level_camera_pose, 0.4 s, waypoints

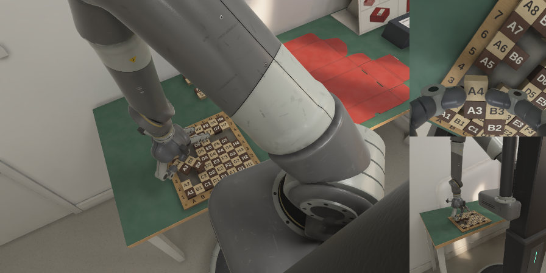R -168 715 376, 2 100 1, 53 -2 84, 21, tips 0 -26 158, 30 124 157, 0 19 161, -30 126 156. Base. Camera 775, -10 83 55, 99 12 0
R458679344502600501553498584021t500500500i500500500m500500500r500500500 B500500500

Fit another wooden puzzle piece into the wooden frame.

R458680344502600501590498543007t500507497i500504496m500489494r500502498
